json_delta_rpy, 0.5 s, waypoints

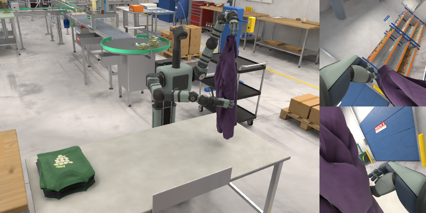R 588 96 1147, -33 90 -27, 94 35 0, 22, tips 13 21 104, 17 55 105, 3 55 105, -11 54 102. L 509 114 1570, 47 -32 -82, -68 47 -57, 0, tips 9 -39 104, 17 -32 101, 8 -48 108, -10 -38 102. Base. Camera 1874 -1167 1925, -79 44 -43, 48 88 2

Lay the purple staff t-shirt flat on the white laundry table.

{"right": {"position": {"x": 0.0, "y": 0.0, "z": 0.1}, "grip": 0.10, "thumb": {"thumb_x": -0.1, "thumb_y": 6.0, "thumb_z": 0.0}, "index": {"index_x": 0.0, "index_y": -8.5, "index_z": 0.1}, "middle": {"middle_x": 0.0, "middle_y": -9.2, "middle_z": 0.1}, "ring": {"ring_x": 0.0, "ring_y": -9.4, "ring_z": 0.1}}, "left": {"position": {"x": -0.2, "y": 0.0, "z": 0.3}, "rotation": {"roll": 0.0, "pitch": -0.1, "yaw": 0.0}, "thumb": {"thumb_x": 8.0, "thumb_y": -29.3, "thumb_z": -16.6}, "index": {"index_x": -1.7, "index_y": 9.5, "index_z": -6.0}, "middle": {"middle_x": -3.9, "middle_y": 15.6, "middle_z": -7.7}, "ring": {"ring_x": 0.1, "ring_y": -0.5, "ring_z": -0.2}}}
